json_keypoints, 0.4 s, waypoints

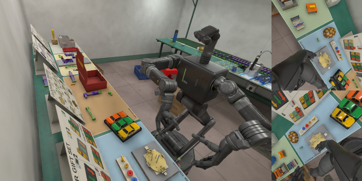R 501 254 206, -1 90 -43, 40 -39 -83, 70, tips 15 4 124, 24 89 126, 6 89 125, -10 40 66, -21 39 59. L 476 377 211, 34 -83 -44, -22 -52 82, 96, tips 15 12 123, 21 -106 124, 4 -106 125, -13 -107 122, -28 -104 102. Base. Camera 936 530 720, -49 -68 -54, -85 52 12
{"right": {"points": [501.9, 145.9, 257.7, 482.7, 271.7, 242.7, 519.0, 236.3, 168.5], "thumb": [15.3, 4.2, 124.5], "index": [23.9, 88.7, 125.6], "middle": [6.2, 89.3, 125.3], "ring": [-9.8, 39.8, 65.5], "little": [-21.0, 38.7, 59.3]}, "left": {"points": [435.4, 477.3, 264.1, 463.5, 347.1, 259.2, 489.0, 407.8, 163.7], "thumb": [15.1, 12.0, 123.1], "index": [21.1, -105.7, 124.2], "middle": [4.0, -106.2, 125.3], "ring": [-12.5, -106.9, 121.5], "little": [-28.1, -104.4, 102.2]}, "base": [0.0, 0.0, 0.000]}

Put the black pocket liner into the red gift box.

{"right": {"points": [502.0, 146.2, 257.6, 482.8, 271.9, 242.4, 518.9, 236.6, 168.5], "thumb": [15.1, 4.1, 124.5], "middle": [6.2, 89.6, 125.3], "ring": [-9.9, 39.8, 65.3], "little": [-20.7, 38.7, 59.2]}, "left": {"points": [435.7, 477.5, 263.9, 463.8, 347.3, 259.0, 489.2, 408.1, 163.5], "thumb": [15.0, 11.9, 123.1]}, "base": [30.0, -111.4, 0.003]}
